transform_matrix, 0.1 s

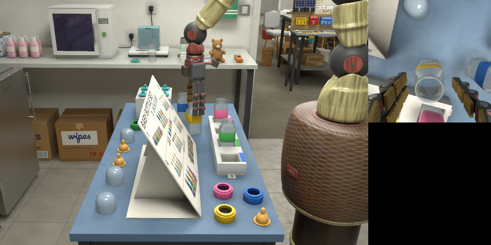R 442 -319 108, 0 1 -100, -2 -100 -1, 80. Base. Camera 924 867 578, -32 -86 -39, -94 35 1
matrix: 1.000 -0.023 -0.003 0.442 -0.023 -1.000 0.005 -0.319 -0.003 -0.005 -1.000 0.108; gripper: 0.080
base: 0.000 0.000 0.000

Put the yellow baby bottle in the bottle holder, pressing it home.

matrix: 1.000 -0.023 0.000 0.442 -0.023 -1.000 -0.003 -0.318 0.000 0.003 -1.000 0.085; gripper: 0.040
